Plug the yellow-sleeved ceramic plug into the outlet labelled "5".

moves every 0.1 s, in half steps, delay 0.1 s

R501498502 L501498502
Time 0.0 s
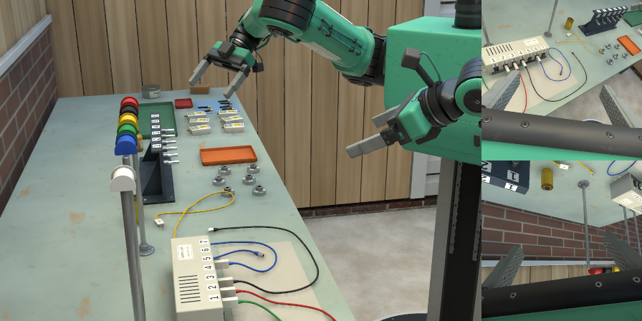C522 R478604631443563447575512435110e524546572 L550593505432552552553486584110e652631474

R500500503503498500500
R492500506511494501500
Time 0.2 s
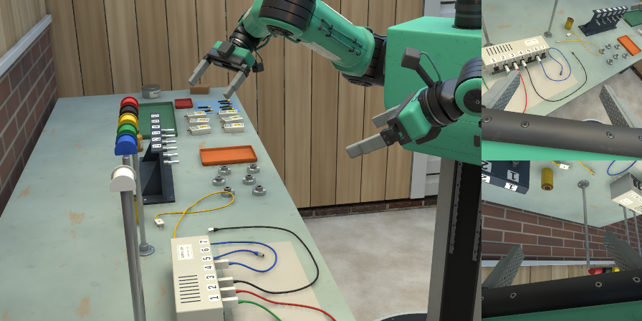C522 R478604631443563447575512435110e524546572 L550593505432552552553486584110e652631474

R477502510524486504500e503516488
R458504515541476506500e503524485
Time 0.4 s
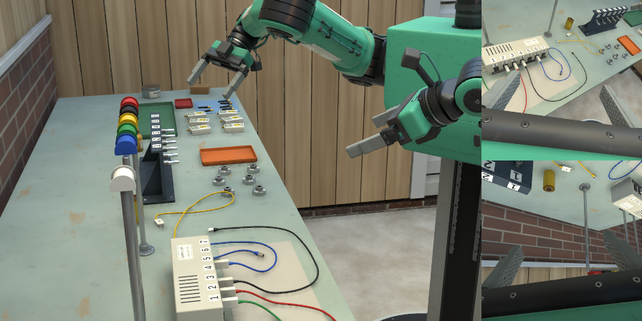C522 R477604631444566449576516438110e524546572 L550593505432552552553486584110e652631474

R441504519557466508500e504534479
R425498521573456509500e505544473
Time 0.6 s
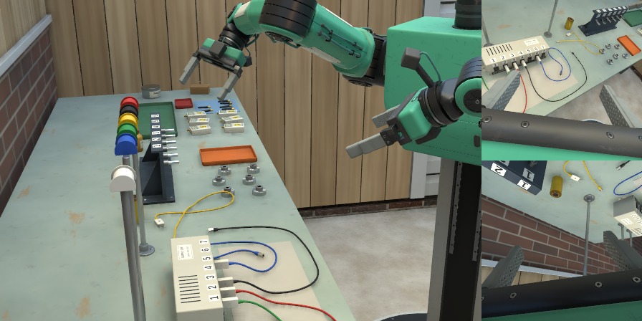C522 R471605633448572455582527449110e524548571 L550593505432552552553486584110e652631474

R411490520584448510500e503552472
R397482515594438510500e504562469
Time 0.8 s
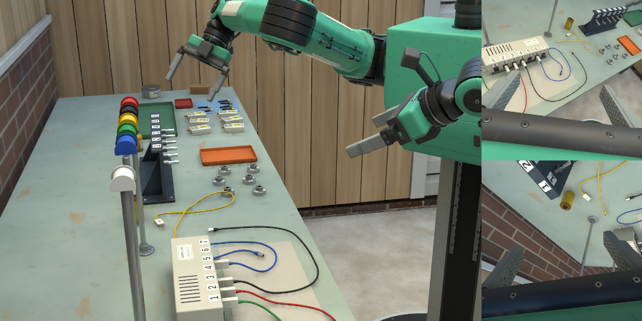C522 R463605635452582467587541474110e524552569 L550593505432552552553486584110e652631474

R388472504600432510500e506566469
R383460491603428508500e508568471
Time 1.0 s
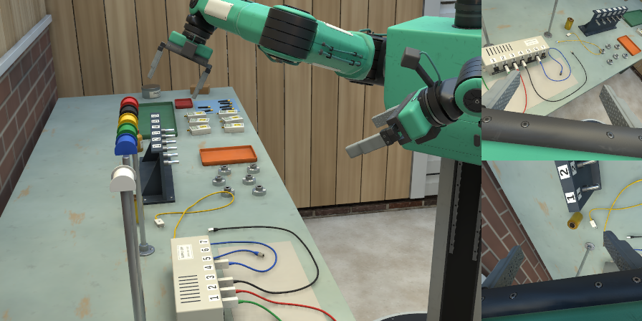C522 R452603636455588486588546510110e524558566 L550593505432552552553486584110e652631474

R384452472602428506500e509564475
R387450454598430504500e510562477
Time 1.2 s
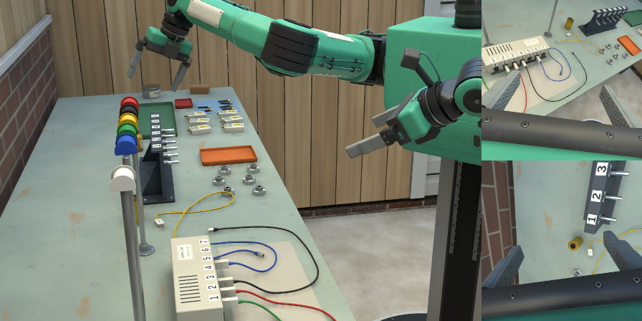C522 R439599634454589507579537548110e524564564 L550593505432552552553486584110e652631474

R397452441589434503500e508560481
R412458434578442502500e512550483
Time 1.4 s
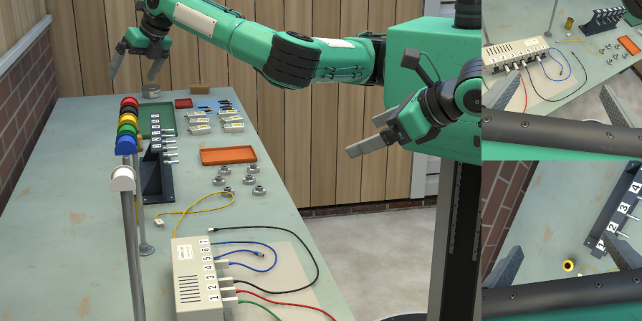C522 R427594629450583524563516576110e525570561 L550593505432552552553486584110e652631474

R429466436565452502500e510542487
R449472446548464503500
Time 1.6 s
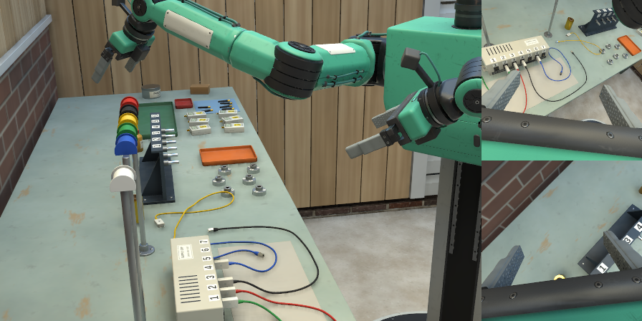C522 R419591622444575534547495588110e526575560 L550593505432552552553486584110e652631474

R473484465530478502500
R489494486
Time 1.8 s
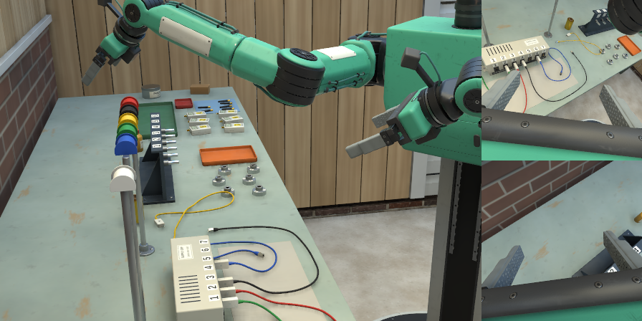C522 R414588616439569539536481591110e527578559 L550593505432552552553486584110e652631474

hold
hold
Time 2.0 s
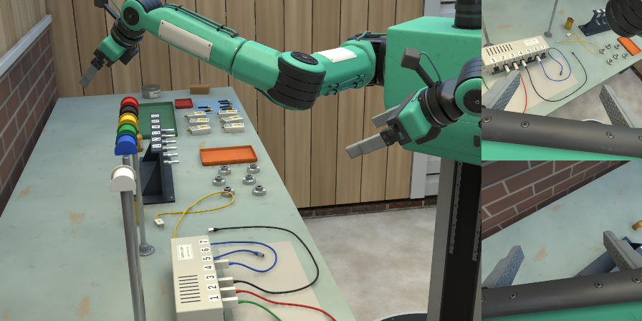C522 R413588615438568540534478591110e527580558 L550593505432552552553486584110e652631474

hold
hold
hold
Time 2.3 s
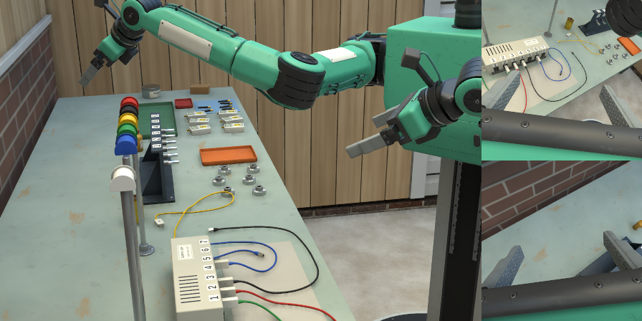C522 R413588615438568540535478591110e527580559 L550593505432552552553486584110e652631474

R502496503
R505496503
hold
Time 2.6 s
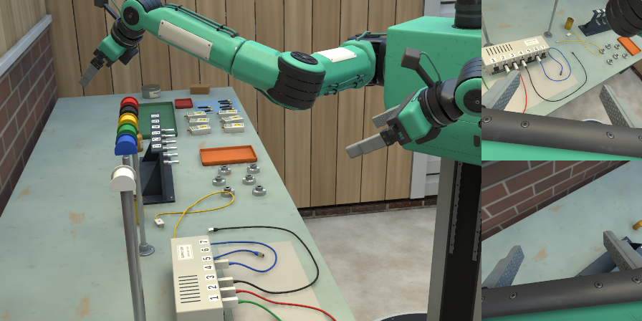C522 R413588615438568539535478591110e527580559 L550593505432552552553486584110e652631474

R502498503500498500500
hold
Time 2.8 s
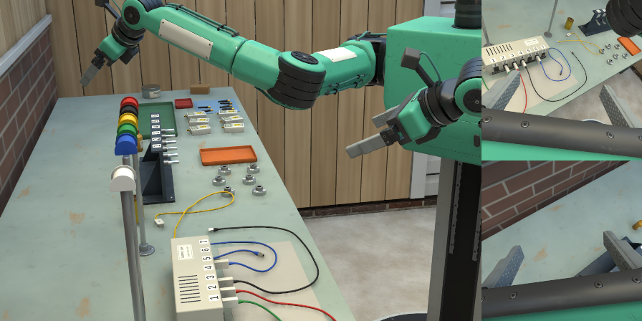C522 R413588616438568539535479591110e527580558 L550593505432552552553486584110e652631474

hold
Re494514502
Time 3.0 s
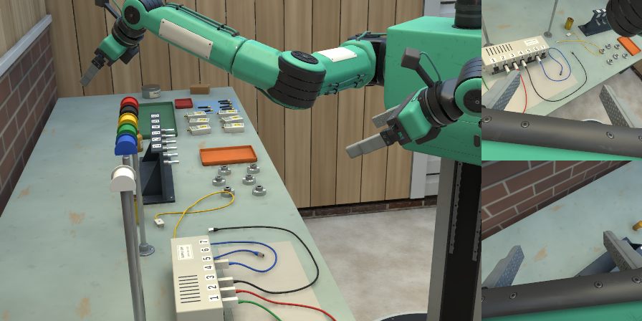C522 R413588616438568539534478592110e527580558 L550593505432552552553486584110e652631474

Re479550509
Re468584518 Le498502501
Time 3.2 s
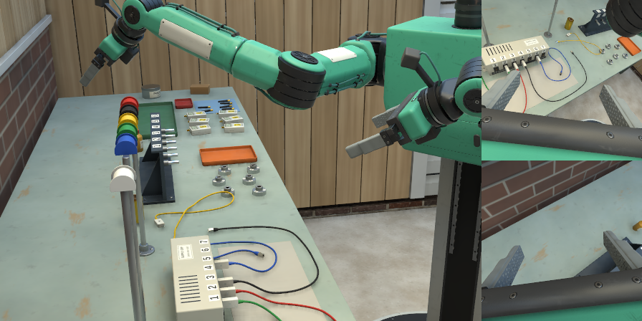C522 R413588616438568539534478592110e527581559 L550593505432552552553486584110e652631474

Re458596528
R501500502e456598538
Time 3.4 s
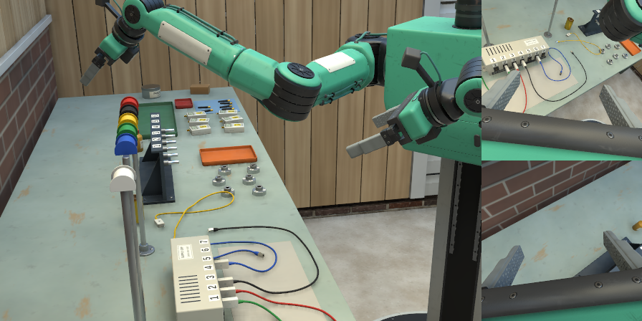C522 R413587616438568539534478592110e524589560 L550593505432552552553486584110e652631474

Re455594546
R503500500e453584553
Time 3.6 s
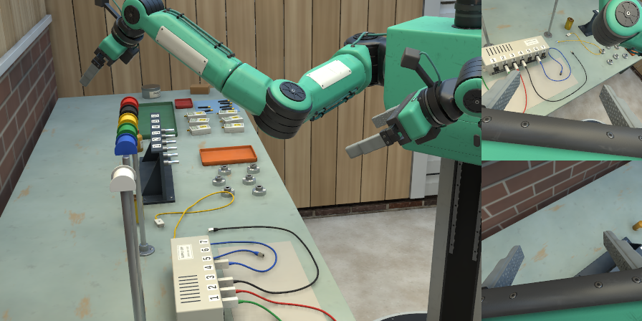C522 R413588616438568539534478592110e519598564 L550593505432552552553486584110e652631475

R501500502500500500500e453578560
R501500502e449572571
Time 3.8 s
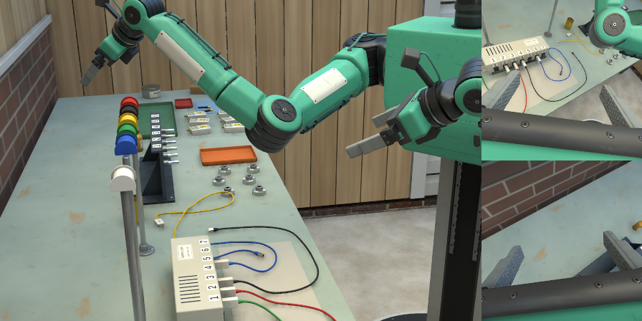C522 R413588616438568539534478592110e515607569 L550593505432552552553486584110e652631474

Re450566578
Re450558585
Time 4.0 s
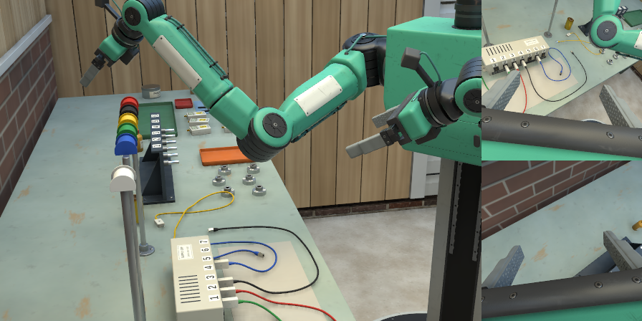C522 R413588615438568539534478591110e510615576 L550593505432552552553486584110e652631474

R502500503e451548590
Re454538590
